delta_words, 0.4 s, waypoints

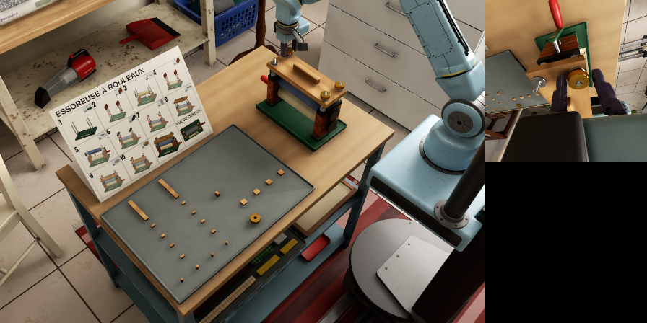R 136 960 1208, 0 100 0, 78 0 63, 36. Base. Camera 1168, 0 78 62, 100 0 0

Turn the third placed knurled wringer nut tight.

R right 14 up 1 near 7 ccw 53 B500500500
